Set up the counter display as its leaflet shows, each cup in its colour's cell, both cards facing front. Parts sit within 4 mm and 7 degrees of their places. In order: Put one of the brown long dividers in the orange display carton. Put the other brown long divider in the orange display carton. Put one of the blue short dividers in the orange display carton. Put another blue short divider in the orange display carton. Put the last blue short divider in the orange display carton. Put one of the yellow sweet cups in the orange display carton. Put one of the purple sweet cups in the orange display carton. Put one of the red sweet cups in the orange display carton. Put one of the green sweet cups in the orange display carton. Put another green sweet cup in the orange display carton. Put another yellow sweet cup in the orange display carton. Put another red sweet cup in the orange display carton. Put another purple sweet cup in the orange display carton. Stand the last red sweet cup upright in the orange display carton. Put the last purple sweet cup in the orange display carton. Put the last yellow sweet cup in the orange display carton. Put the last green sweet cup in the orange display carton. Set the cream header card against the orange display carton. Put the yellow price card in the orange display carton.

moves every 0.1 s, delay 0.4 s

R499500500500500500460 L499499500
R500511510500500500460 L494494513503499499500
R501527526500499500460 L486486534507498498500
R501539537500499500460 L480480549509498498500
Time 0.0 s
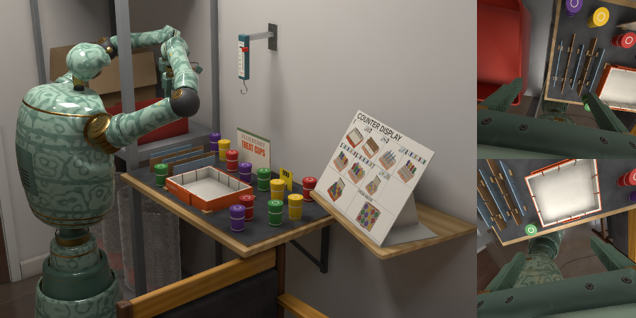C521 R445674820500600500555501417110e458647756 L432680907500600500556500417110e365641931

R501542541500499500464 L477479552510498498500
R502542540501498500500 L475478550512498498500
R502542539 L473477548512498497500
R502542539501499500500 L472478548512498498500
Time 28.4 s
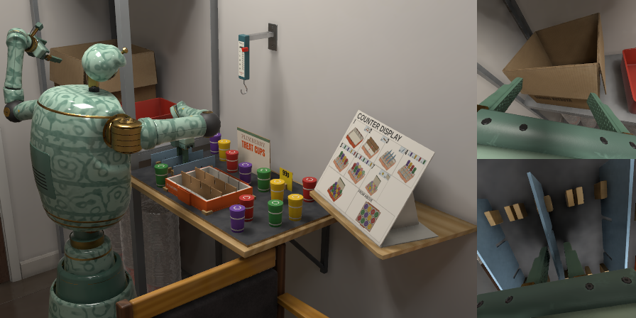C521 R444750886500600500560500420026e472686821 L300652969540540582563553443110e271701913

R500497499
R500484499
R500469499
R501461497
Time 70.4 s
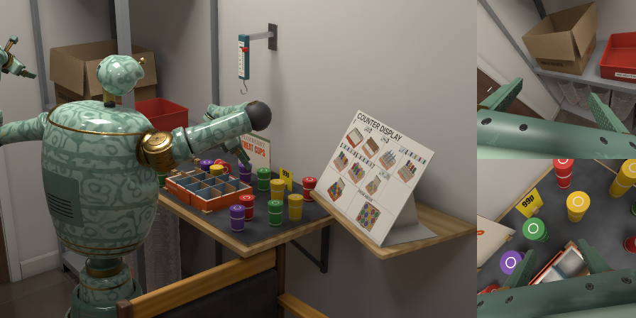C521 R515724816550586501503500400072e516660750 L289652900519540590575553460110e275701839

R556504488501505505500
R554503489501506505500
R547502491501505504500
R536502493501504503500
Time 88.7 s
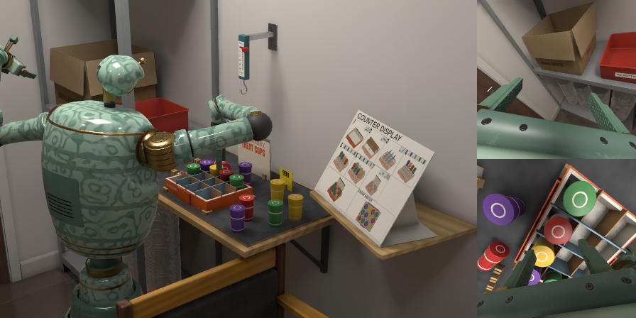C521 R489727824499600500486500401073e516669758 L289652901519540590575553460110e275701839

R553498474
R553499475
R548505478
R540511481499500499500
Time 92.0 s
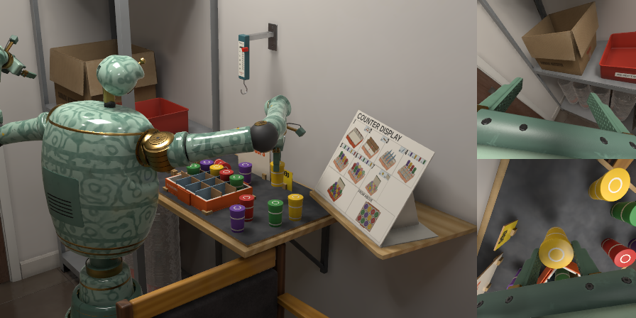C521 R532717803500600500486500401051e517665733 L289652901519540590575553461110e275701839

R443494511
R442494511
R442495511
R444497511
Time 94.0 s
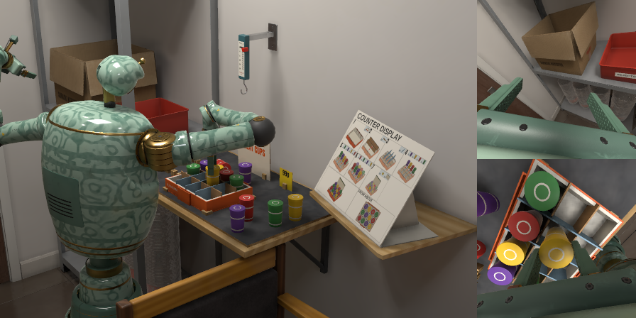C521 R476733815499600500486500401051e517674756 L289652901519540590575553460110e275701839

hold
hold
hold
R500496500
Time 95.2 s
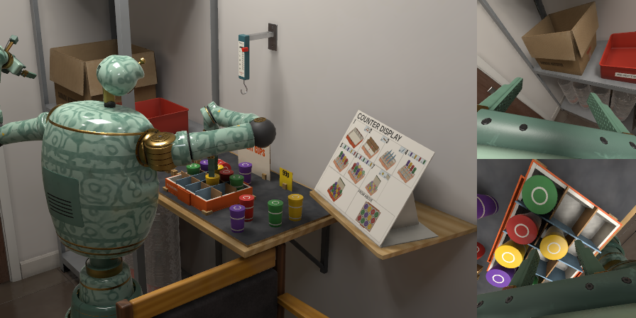C521 R479727810499600500486500401061e518670747 L289652901519540590575553460110e275701839

R533504450
R532503452
R526503459
R520503469
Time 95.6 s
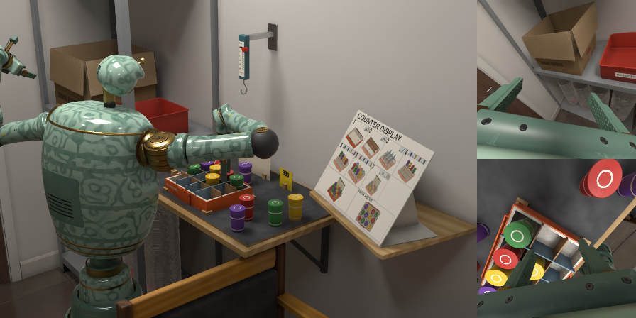C521 R491727791499600501486501401072e516673720 L289652901519540590575553460110e275701839

R511502483
hold
hold
hold
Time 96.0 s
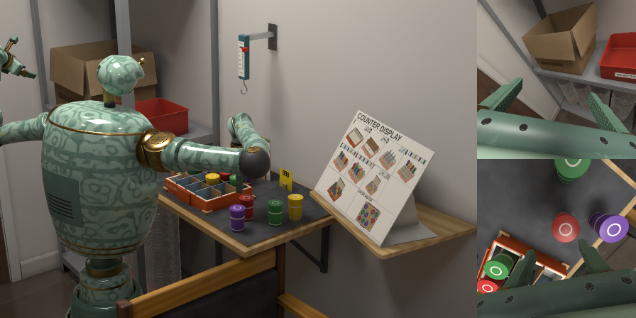C521 R503728772499600501486501401072e508679699 L289652900519540590575553460110e275701839

R502513499
R503525499
R502525499
R500516500
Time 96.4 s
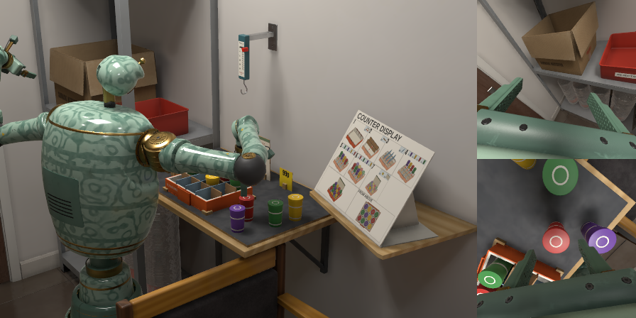C521 R505728770500600500486500401072e508680698 L289652901519540590575553460110e275701839

R500509500
hold
R500501500
hold
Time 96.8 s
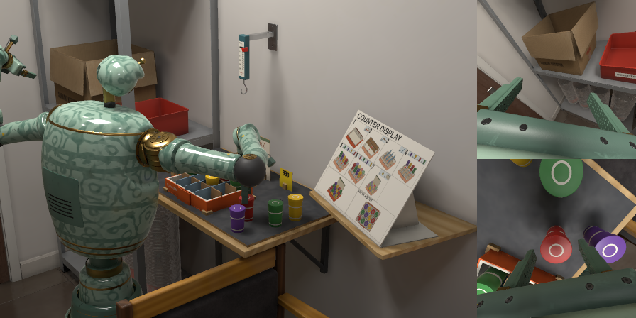C521 R506737769500600500486499401072e507681698 L289652901519540590575553460110e275701839

R500500500500500500475
hold
hold
hold
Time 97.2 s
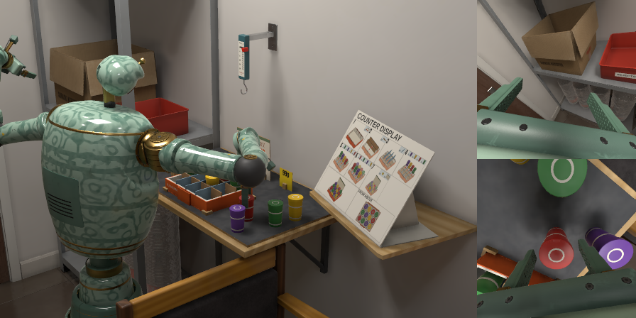C521 R506739769500600500486500401072e507681698 L289652901519540590575553460110e275701839

R498491502
R495475507500500500495
R489467518
R480468532
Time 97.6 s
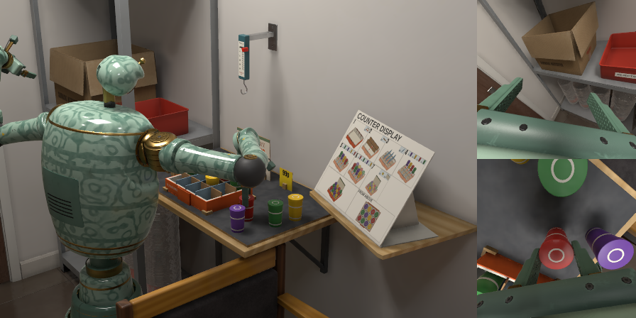C521 R506739769500600500486500401051e507681698 L289652901519540590575553460110e275701839

R474472542e520476550 Le500500500
R472474545e516474555
R472475544
R472478544
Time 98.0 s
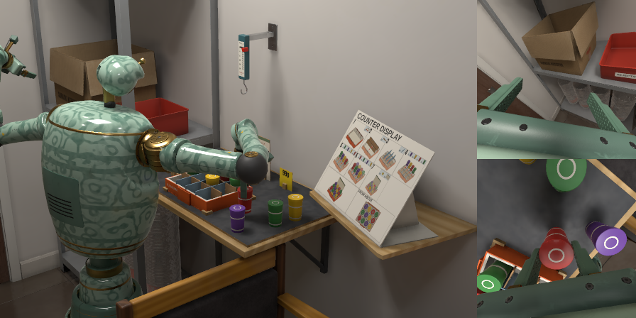C521 R502729775500600500486500401051e512677707 L289652900519540590575553461110e275701839

R477489536
R485507523
R493514510
R499509503
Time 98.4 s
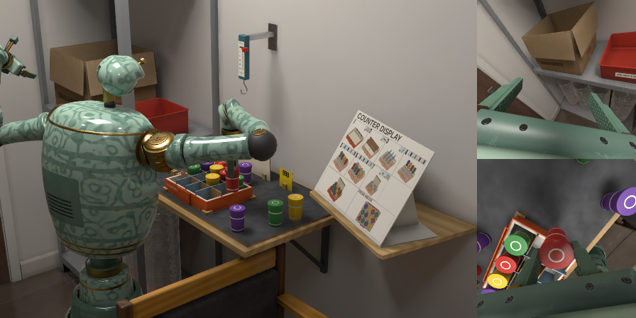C521 R491718794500600499486499401051e517667731 L289652901519540590575553461110e275701839

R500502500
hold
hold
R500517499
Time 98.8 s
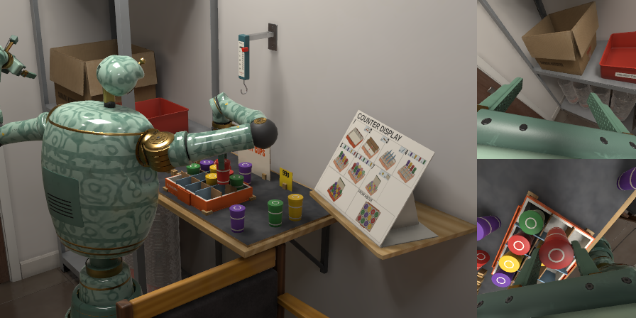C521 R486719802500600499486499401051e518667739 L289652901519540590575553460110e275701839

R500535499
R499540499
R499535500
R499523500
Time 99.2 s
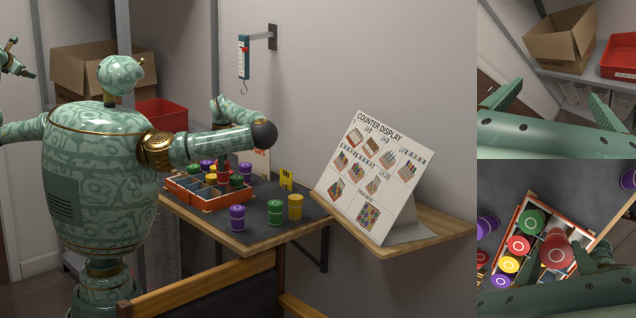C521 R486720802500600500486500401051e518668739 L289652901519540590575553460110e275701839

R500511500
hold
R500501499500500501510
hold
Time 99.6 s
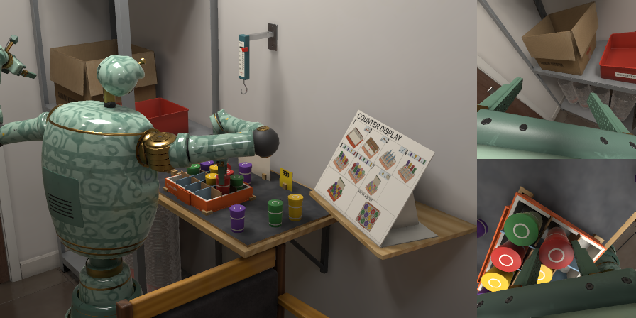C521 R485736802500600499486499401051e519676740 L289652901519540590575553460110e275701839

R500500500500500500500
R500499500
R500497500
R500483500
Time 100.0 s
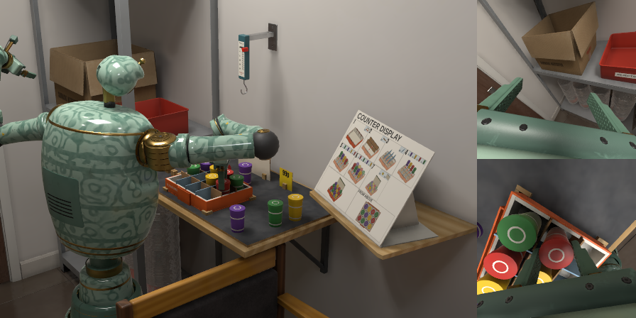C521 R486738802499600500486500401061e519676739 L289652901519540590575553460110e275701839

R502470504500500498500
R508470516499500493500
R515479531498500488511
R521491542497500483500
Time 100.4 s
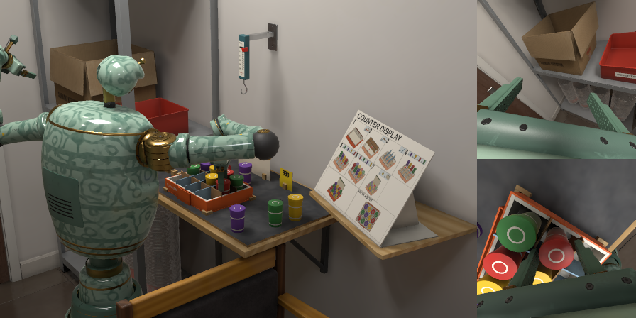C521 R486737802499600500486500401061e519675739 L289652901519540590575553460110e275701839

R524499547497500481500
R524502548498499480500
R524503548498499479500
R524503548498500479500
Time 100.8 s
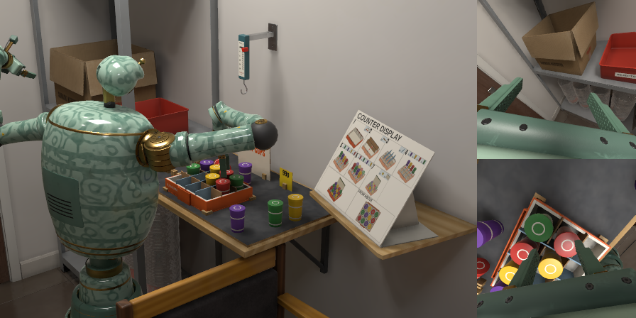C521 R490726811512599498486500401072e517666753 L289652900519540590575553461110e275701839

R522502546499500480500
R517501535499499485500
R511500521500499491500
R505500509
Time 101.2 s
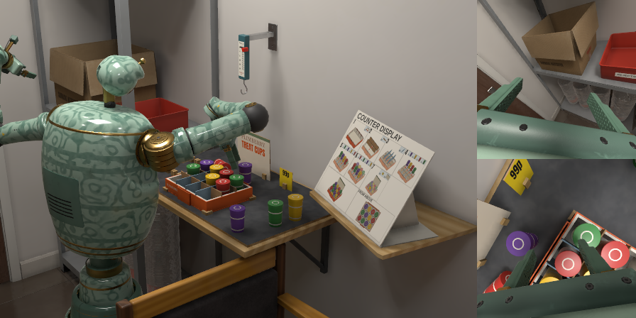C521 R500727832539592493486499401072e508661775 L289652900519540590575553461110e275701839

R502500502501499498500
hold
hold
R500513499
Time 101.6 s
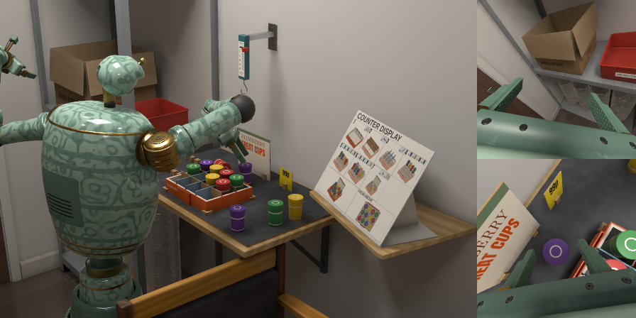C521 R507727844555583491485499401072e501661785 L289652901519540590575553460110e275701839

R501525498
R501525499
R500516500
R499508499
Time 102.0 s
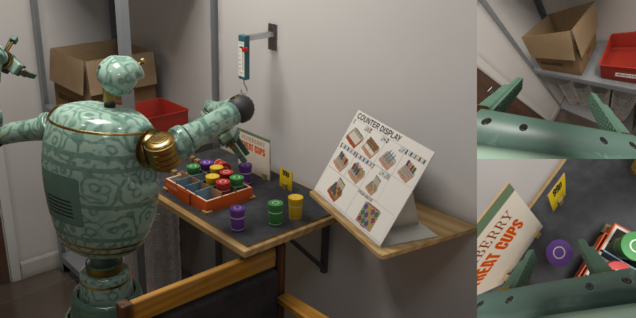C521 R507728845556583492486500401072e501662786 L289652901519540590575553460110e275701839

R499503499
hold
R500500500
R500500500500500500475
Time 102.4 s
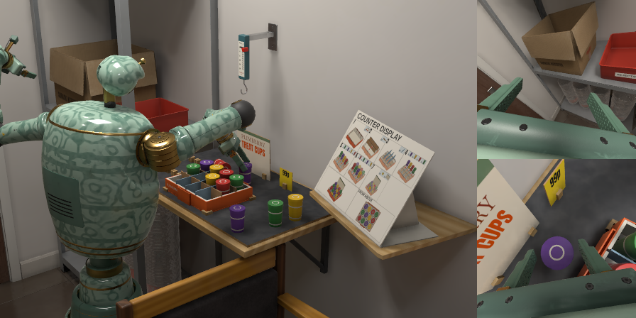C521 R507737844556583492486500401072e502667787 L289652901519540590575553460110e275701839

hold
hold
hold
R500497499
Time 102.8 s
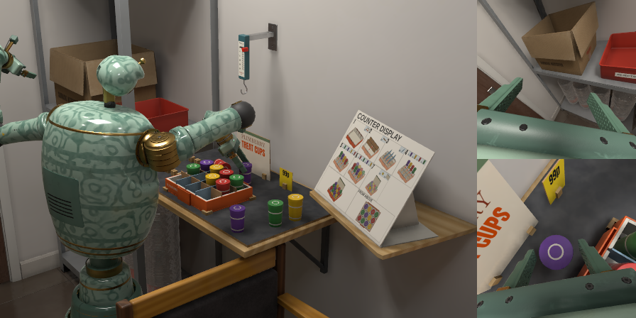C521 R507737844556583492486500401072e502667787 L289652901519540590575553460110e275701839

R500483499500500500495
R501468500
R500460500
R499459499
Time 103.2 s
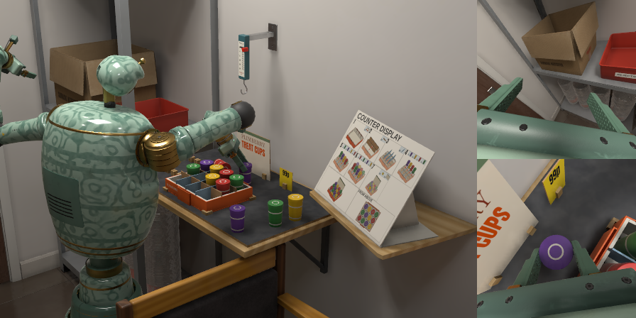C521 R507737844556583492486500401051e502667787 L289652901519540590575553460110e275701839

R495460497
R489463495
R473472488499501500500e494482496
R458482480
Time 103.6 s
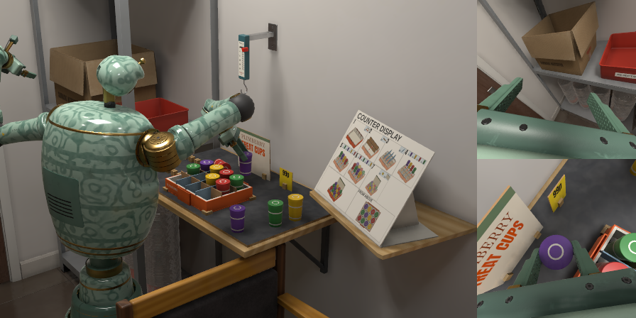C521 R507722844556583493486500401051e501657784 L289652901519540590575553460110e275701839

R450489477
R447491476
R447493475
R450496477
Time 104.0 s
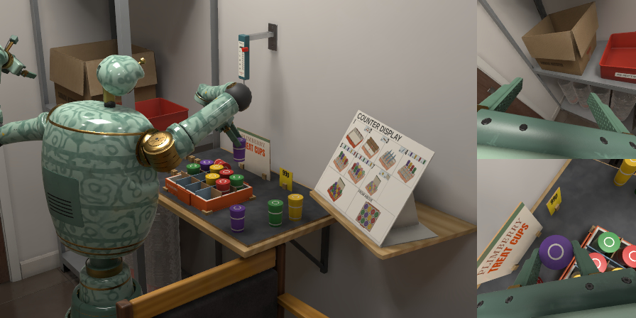C521 R496710839556583492486500401051e498649782 L289652901519540590575553461110e275701839

R463510482
R477524489
R490528495e502522513
R497523498
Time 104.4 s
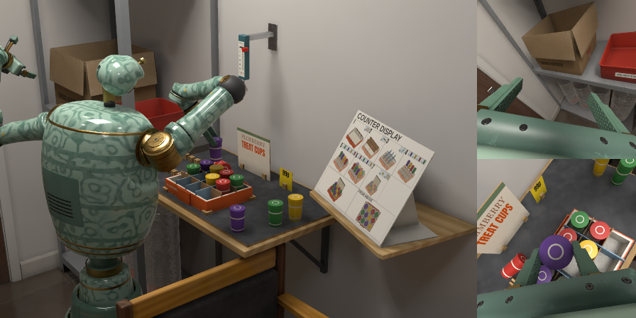C521 R474707830556582492486500401051e492644785 L289652901519540590575553461110e275701839

R499513499
hold
hold
hold
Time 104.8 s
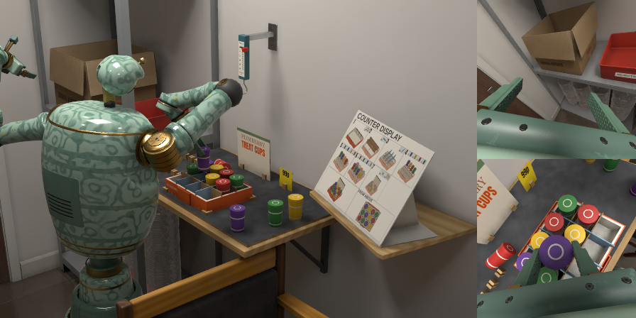C521 R469717827556582491485499401051e492651790 L289652901519540590575553460110e275701839

R498517501
R497534501
R498540500
R499536500
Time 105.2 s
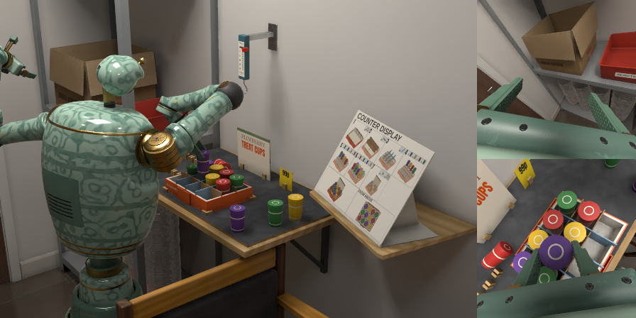C521 R468718827556583491486499401051e492651791 L289652901519540590575553460110e275701839

R499524499
R499512499
hold
R500501500500500501510
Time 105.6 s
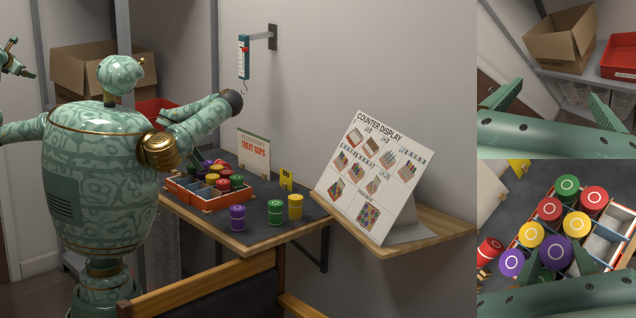C521 R468733827556582491485499401051e492661796 L289652901519540590575553460110e275701839

hold
hold
hold
R500496500
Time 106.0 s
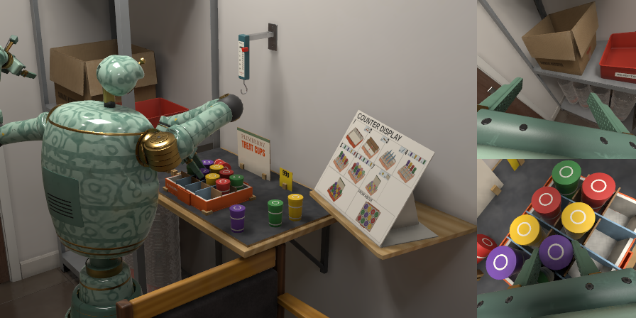C521 R467737827556583491486499401061e492664796 L289652901519540590575553460110e275701839

R501483500500499500500
R502470503500498499500e500480493
R509469516500493499500e500480492
R516478531500487500511
R521490541500483500500
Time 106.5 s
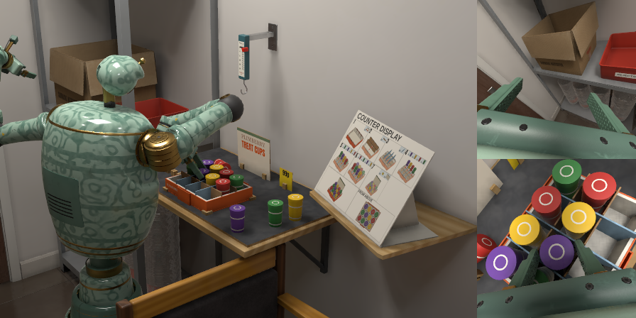C521 R467735828555583491486499401061e492662795 L289652901519540590575553460110e275701839

R524499545500481500500
R524503546501480500500
R524503546501479500500
R523503547501479500500e505514501
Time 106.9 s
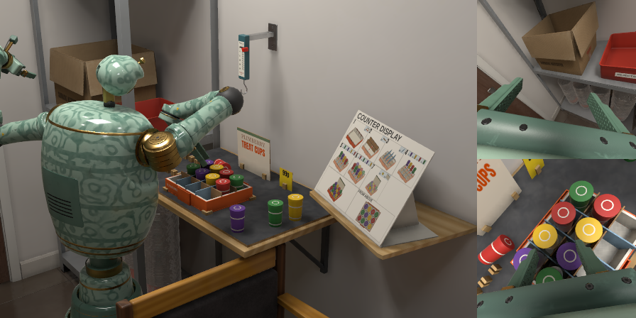C521 R472724836556583499499499400072e492655793 L289652901519540590575553461110e275701839

R523503547501479500500e505517502
R523504547501479500500e504519503
R522503545501480499500
R517503535501484499500
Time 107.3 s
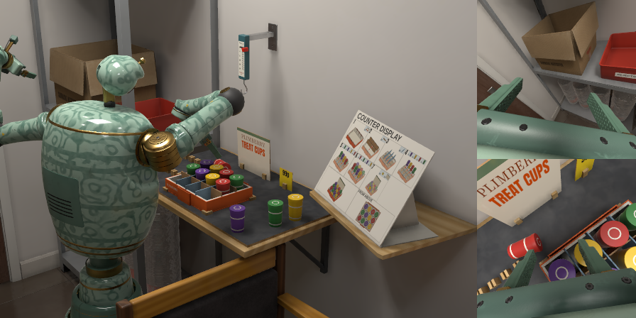C521 R482725856554583515528499404072e493659793 L289652901519540590575553460110e275701839

R511502524502489500500
R506501513502494500500
R502500504501498500500
hold
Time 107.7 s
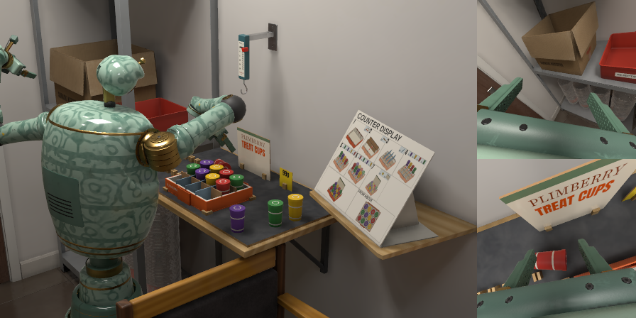C521 R492727875548583529554499416072e494666795 L289652901519540590575553460110e275701839

hold
hold
hold
R497501489498507504492
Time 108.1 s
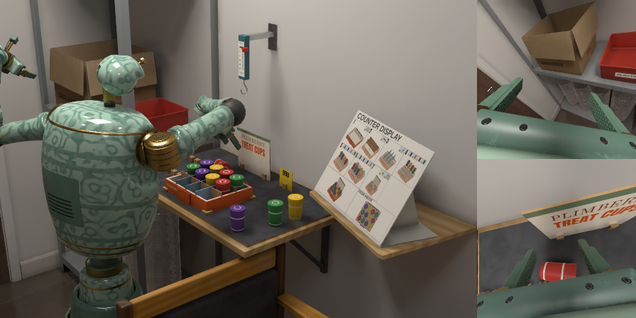C521 R495727880545583534560500420072e494667795 L289652901519540590575553460110e275701839

R494502478496514507500
R493501474496516509500
R494500474497517509500
R494499475497517510500
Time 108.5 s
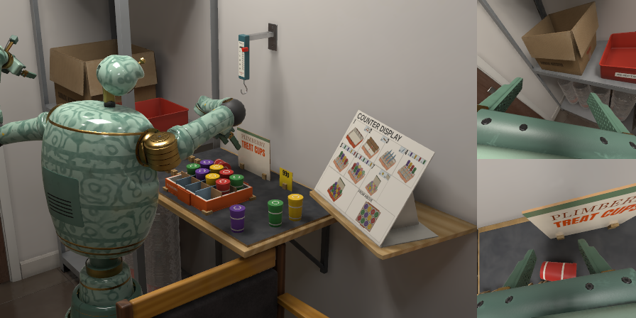C521 R494728878545584531557500418065e494667795 L289652901519540590575553460110e275701839

R494499476497517510500
R494498477497517510500
R494497477498517510500
R495496478498518510500
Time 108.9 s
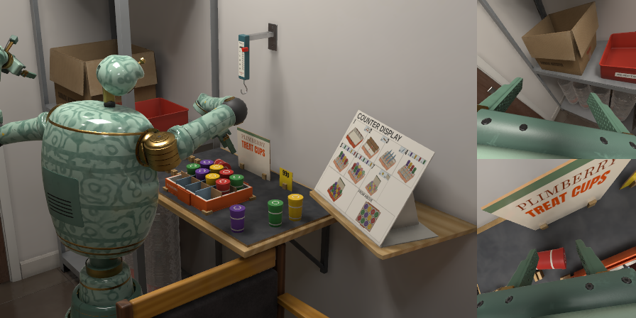C521 R491728867539591517535503406064e496665793 L289652901519540590575553460110e275701839

R495496480499517510500
R496495482499517510500
R496495482500517510500
R496495483500517510500
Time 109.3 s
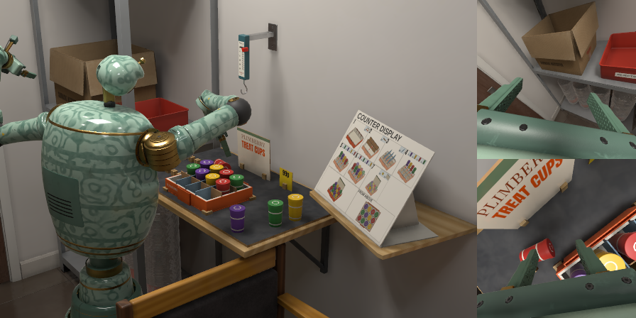C521 R488727858528596506510503401064e499665789 L289652901519540590575553460110e275701839

R497495485500518511500
R497496487501518511500
R497496488501517510500
R498496489501517510500
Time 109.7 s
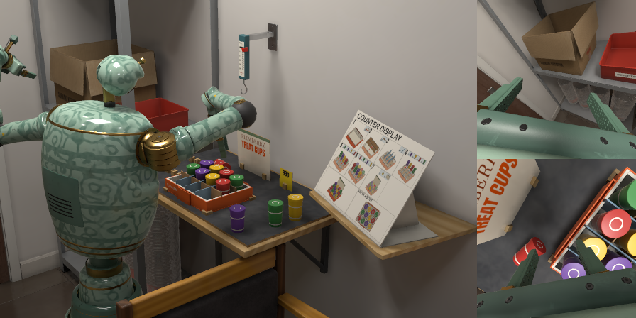C521 R487725850514599501484503401064e504666783 L289652901519540590575553460110e275701839

R498496491502517510500e510513486
R499498493503517510500e510516486
R500499495503516510500
R500499497503516510500
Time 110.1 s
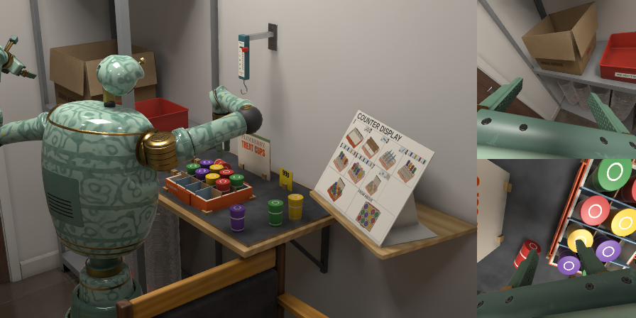C521 R485723845499600501459500409064e508669777 L289652901519540590575553460110e275701839

R500500499503516510500
R501501501503516510500
R502503503503516510500
R502505505504516510500
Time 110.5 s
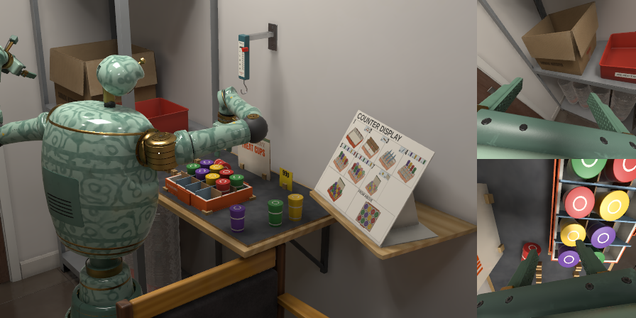C521 R485722843486599507438497422064e512675771 L289652901519540590575553460110e275701839

R503506507505515510500
R503507510505514510500
R504509513505514510500
R505512516505514510500
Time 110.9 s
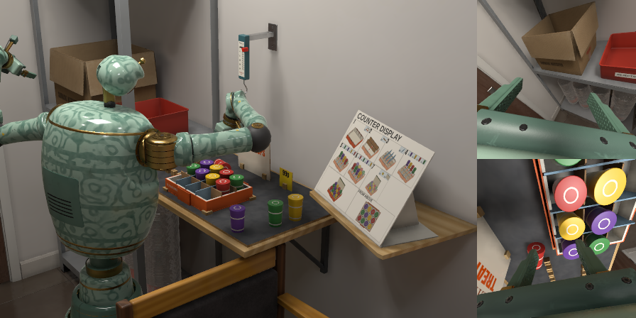C521 R486724844474595517422490438064e515682766 L289652901519540590575553460110e275701839

R506514519505513509500
R506517522505512509500
R506518523506511509500
R506516520505509508500
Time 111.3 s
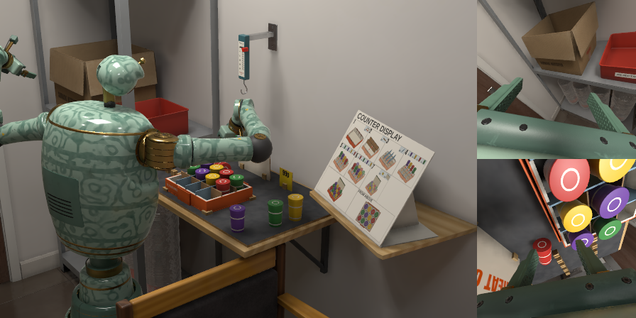C521 R488728850466589529413481455064e515690763 L289652901519540590575553460110e275701839

R505513516504506506500
R502507509
R500502503501501500500
hold
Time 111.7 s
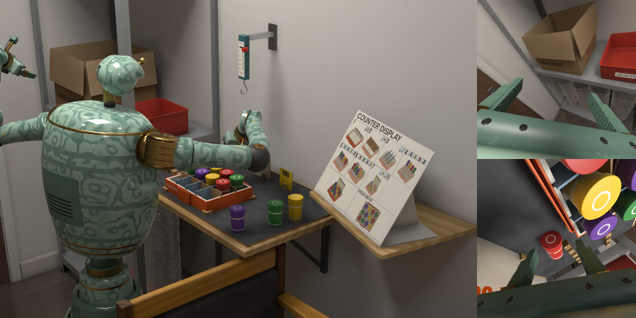C521 R491735859460582541410472467064e513699765 L289652901519540590575553460110e275701839

hold
R496509505
R491518510
R489521512
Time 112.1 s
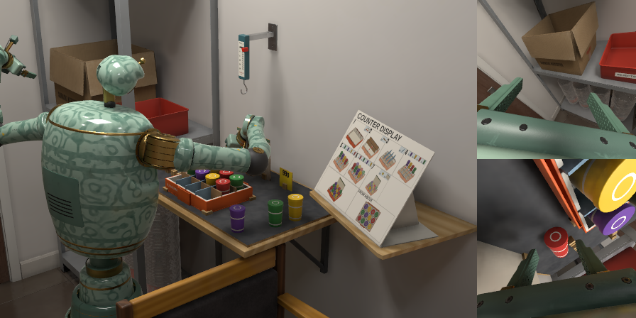C521 R491737861459580544409471469064e512700766 L289652901519540590575553460110e275701839

R490519510
R492515508501501500500
R494512506
R496507504
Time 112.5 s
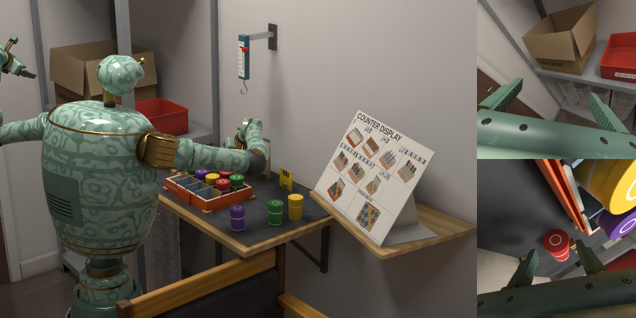C521 R489743865459580544410471469064e510703769 L289652901519540590575553460110e275701839

R498503502
R499501500
R499500499500500500483
hold
